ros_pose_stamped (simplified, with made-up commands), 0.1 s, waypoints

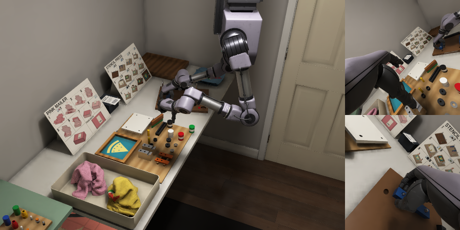R 371 -329 40, 1 -4 -100, 100 -7 1, 33, tips 15 23 124, 23 70 125, 5 71 125, -11 40 66, -27 38 59. L 360 171 287, 22 -27 -94, -60 72 -35, 96, tips 15 12 123, 26 -105 124, 5 -106 125, -11 -40 69, -27 -36 66. Base. Camera 323 1787 1450, 0 -81 -59, -100 -1 1
right_pose: {position: {x: 0.3710, y: -0.3288, z: 0.0395}, orientation: {x: 0.732, y: 0.681, z: -0.010, w: 0.015}}
right_gripper: {position: 0.0327}
right_thumb: {thumb_x: 0.0155, thumb_y: 0.0228, thumb_z: 0.1240}
right_index: {index_x: 0.0226, index_y: 0.0705, index_z: 0.1250}
right_middle: {middle_x: 0.0050, middle_y: 0.0705, middle_z: 0.1253}
right_ring: {ring_x: -0.0113, ring_y: 0.0402, ring_z: 0.0656}
right_little: {little_x: -0.0270, little_y: 0.0376, little_z: 0.0593}
left_pose: {position: {x: 0.3597, y: 0.1705, z: 0.2875}, orientation: {x: -0.336, y: 0.925, z: -0.165, w: 0.059}}
left_gripper: {position: 0.0960}
left_thumb: {thumb_x: 0.0150, thumb_y: 0.0122, thumb_z: 0.1230}
left_index: {index_x: 0.0259, index_y: -0.1054, index_z: 0.1244}
left_middle: {middle_x: 0.0050, middle_y: -0.1062, middle_z: 0.1253}
left_ring: {ring_x: -0.0112, ring_y: -0.0402, ring_z: 0.0691}
left_little: {little_x: -0.0267, little_y: -0.0364, little_z: 0.0656}
base: {forward: 0.0000, left: 0.0000, turn_left: 0.000}

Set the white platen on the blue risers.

right_pose: {position: {x: 0.3709, y: -0.3288, z: 0.0405}, orientation: {x: 0.732, y: 0.681, z: -0.010, w: 0.015}}
right_gripper: {position: 0.0339}
right_thumb: {thumb_x: 0.0155, thumb_y: 0.0229, thumb_z: 0.1240}
right_index: {index_x: 0.0231, index_y: 0.0705, index_z: 0.1250}
right_middle: {middle_x: 0.0050, middle_y: 0.0709, middle_z: 0.1253}
right_ring: {ring_x: -0.0114, ring_y: 0.0402, ring_z: 0.0658}
right_little: {little_x: -0.0273, little_y: 0.0377, little_z: 0.0594}
left_pose: {position: {x: 0.3598, y: 0.1707, z: 0.2873}, orientation: {x: -0.339, y: 0.925, z: -0.162, w: 0.060}}
left_thumb: {thumb_x: 0.0150, thumb_y: 0.0120, thumb_z: 0.1231}
left_ring: {ring_x: -0.0114, ring_y: -0.0401, ring_z: 0.0667}
left_little: {little_x: -0.0267, little_y: -0.0374, little_z: 0.0601}
base: {forward: -0.0002, left: -0.0006, turn_left: 0.000}
